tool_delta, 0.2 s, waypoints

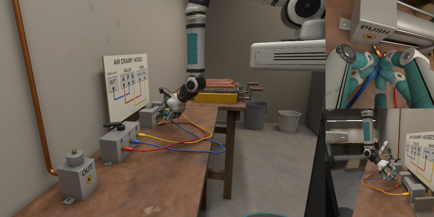R 0 312 1012, -54 68 49, 80 23 56, 13, tips 0 -16 142, 12 -3 141, 2 8 141, -10 16 144, -13 -9 144. Base. Camera 380, -1 27 96, 100 4 0

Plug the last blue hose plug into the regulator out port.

R500500500500500500506t500497501i502500501m501502501r500493497l501506498 B500500500
